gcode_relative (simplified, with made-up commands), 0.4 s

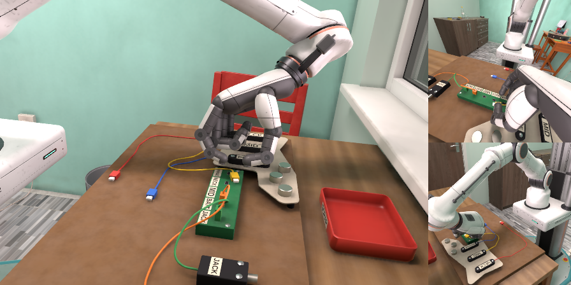R 589 39 823, -1 -46 -89, -100 -1 1, 11, tips 25 44 155, 25 90 157, 9 62 105, -14 57 94, -31 55 85. Base. Camera 622 -515 1106, -12 91 -40, 99 15 6

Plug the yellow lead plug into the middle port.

G91 G1 X-2.3 Y12.7 Z-4.1 A-0.1 B0.2 C7.0 S11.1
